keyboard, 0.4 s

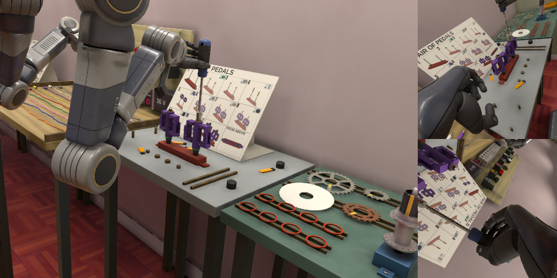R -14 95 989, 77 17 62, -63 5 77, 23, tips 17 26 124, 23 62 125, 4 65 125, -12 66 121, -27 62 108. L -317 211 1156, 21 93 -29, -98 20 -4, 14, tips 18 -27 106, 17 -67 108, 6 -44 74, -10 -40 66, -21 -39 60. Base. Camera 390, 3 30 95, 100 -9 0

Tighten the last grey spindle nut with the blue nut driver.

R> a1 e8 x15
